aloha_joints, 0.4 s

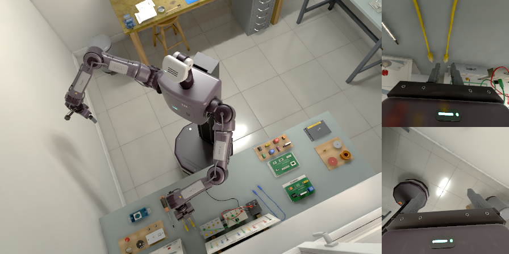R joints -32 129 -19 86 -33 35 111, 403 -592 211, 0 0 -100, 0 -100 0, 110. L joints 64 25 -92 59 -72 -53 8, 585 303 45, 27 58 -77, -90 44 1, 26. Torso joints 783. Base. Camera 585 482 1729, -28 -28 -92, -54 84 -9
[1.110, 0.440, -1.607, 1.022, -1.248, -0.917, 0.146, 0.24, -0.565, 2.249, -0.338, 1.509, -0.569, 0.612, 1.940, 1.00, 0.783, 0.000, 0.000, 0.000]

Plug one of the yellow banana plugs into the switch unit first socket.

[1.066, 0.373, -1.690, 0.911, -1.109, -0.969, 0.103, 0.00, -0.563, 2.249, -0.339, 1.511, -0.569, 0.611, 1.940, 1.00, 0.783, 0.000, 0.000, 0.000]
